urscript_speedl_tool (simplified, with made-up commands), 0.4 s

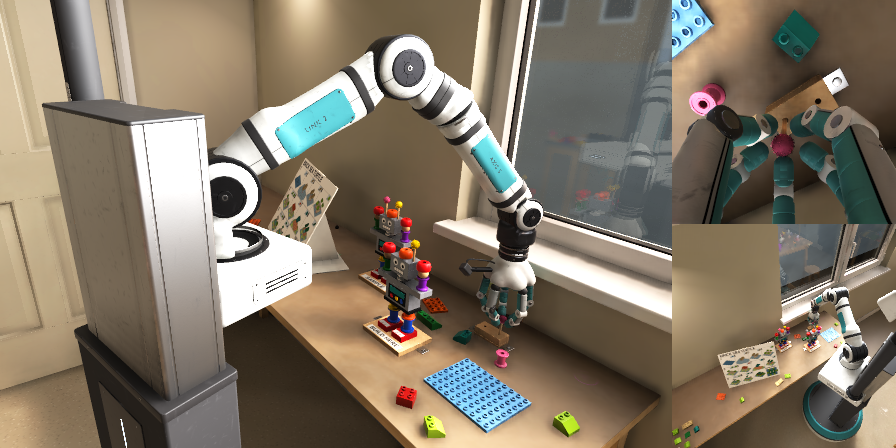R 385 548 878, 0 100 0, 81 0 59, 28, tips 0 -22 147, 21 -7 146, 13 18 146, -13 18 147, -21 -7 146. Base. Camera 619, 0 35 94, 100 -1 0

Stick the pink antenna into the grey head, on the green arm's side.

speedl(in_tool([0.000, 0.000, 0.007, 0.00, 0.00, 0.00]), a=5)
rq_move(210)
set_thumb([0.000, 0.000, 0.000])
set_index([0.000, 0.000, 0.000])
set_middle([0.000, 0.000, 0.000])
set_ring([0.000, 0.000, 0.000])
set_little([0.000, 0.000, 0.000])
set_base([0.000, 0.000, 0.000])
